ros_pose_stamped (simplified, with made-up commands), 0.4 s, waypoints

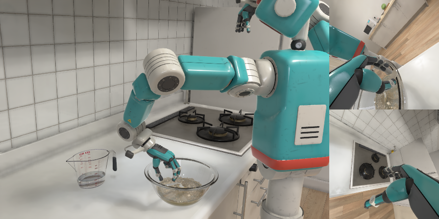R 300 22 485, 0 0 -100, 100 0 0, 63, tips 10 -8 81, 14 69 82, 3 70 83, -8 70 80, -19 69 68. L 32 338 109, -12 -17 -98, 48 85 -21, 26, tips 10 -13 82, 16 -48 83, 4 -49 83, -6 -27 43, -14 -26 39. Camera -721 547 504, 93 -24 -26, -24 -97 3
right_pose: {position: {x: 0.2999, y: 0.0225, z: 0.4852}, orientation: {x: 0.707, y: 0.707, z: -0.002, w: 0.000}}
right_gripper: {position: 0.0634}
right_thumb: {thumb_x: 0.0098, thumb_y: -0.0076, thumb_z: 0.0813}
right_index: {index_x: 0.0139, index_y: 0.0694, index_z: 0.0821}
right_middle: {middle_x: 0.0026, middle_y: 0.0698, middle_z: 0.0827}
right_ring: {ring_x: -0.0083, ring_y: 0.0701, ring_z: 0.0803}
right_little: {little_x: -0.0186, little_y: 0.0686, little_z: 0.0676}
left_pose: {position: {x: 0.0320, y: 0.3382, z: 0.1092}, orientation: {x: -0.255, y: -0.961, z: 0.099, w: 0.037}}
left_gripper: {position: 0.0255}
left_thumb: {thumb_x: 0.0096, thumb_y: -0.0132, thumb_z: 0.0818}
left_index: {index_x: 0.0156, index_y: -0.0485, index_z: 0.0828}
left_middle: {middle_x: 0.0037, middle_y: -0.0488, middle_z: 0.0825}
left_ring: {ring_x: -0.0063, ring_y: -0.0268, ring_z: 0.0428}
left_little: {little_x: -0.0143, little_y: -0.0259, little_z: 0.0387}

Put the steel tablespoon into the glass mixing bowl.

right_pose: {position: {x: 0.3000, y: 0.0226, z: 0.4852}, orientation: {x: 0.707, y: 0.707, z: -0.001, w: 0.000}}
left_pose: {position: {x: 0.0325, y: 0.3386, z: 0.1125}, orientation: {x: -0.255, y: -0.961, z: 0.099, w: 0.037}}
left_gripper: {position: 0.0265}
left_thumb: {thumb_x: 0.0089, thumb_y: -0.0127, thumb_z: 0.0818}
left_index: {index_x: 0.0156, index_y: -0.0495, index_z: 0.0828}
left_middle: {middle_x: 0.0038, middle_y: -0.0489, middle_z: 0.0825}
left_ring: {ring_x: -0.0063, ring_y: -0.0266, ring_z: 0.0435}
left_little: {little_x: -0.0140, little_y: -0.0257, little_z: 0.0393}
